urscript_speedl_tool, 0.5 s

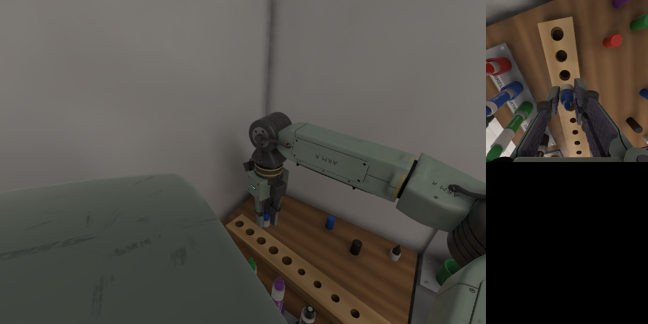R 59 441 441, 1 100 1, 82 -1 57, 22. Base. Camera 1364, 0 52 85, 100 0 0

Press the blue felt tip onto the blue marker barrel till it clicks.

speedl(in_tool([-0.045, -0.187, -0.112, 0.00, 0.00, 0.00]), a=5)
rq_move(227)
set_base([0.000, 0.000, 0.000])
